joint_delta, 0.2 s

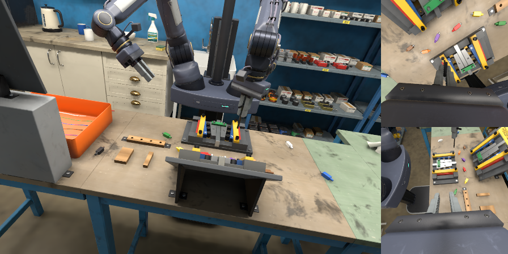R joints -9 23 -41 93 36 85 50, 432 -253 214, 0 71 -70, 100 1 0, 24. L joints -44 41 -39 87 7 63 151, 500 93 160, 1 -3 -100, -60 -80 2, 6. Torso joints 579. Base. Camera 1174 -26 487, -85 -6 -52, -14 99 10

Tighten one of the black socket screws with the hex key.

L489514481493501508554495 B500500500
